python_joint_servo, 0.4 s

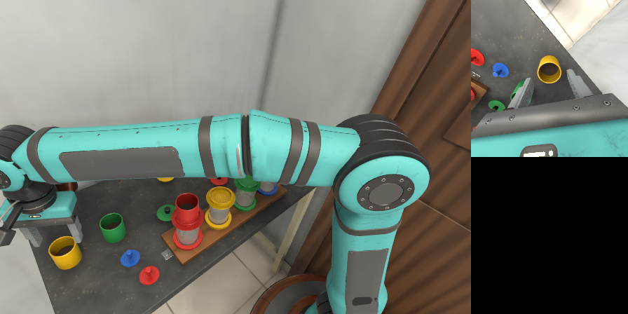R joints -56 13 89 0 77 76, 467 605 87, 0 0 -100, 34 94 0, 67. Camera 32 492 613, 62 -46 -63, -51 -85 12
arm.servo_j([-0.980, 0.229, 1.561, -0.002, 1.344, 1.329])
arm.gripper.move(0.067)

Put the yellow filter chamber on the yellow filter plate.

arm.servo_j([-0.980, 0.237, 1.611, -0.002, 1.286, 1.328])
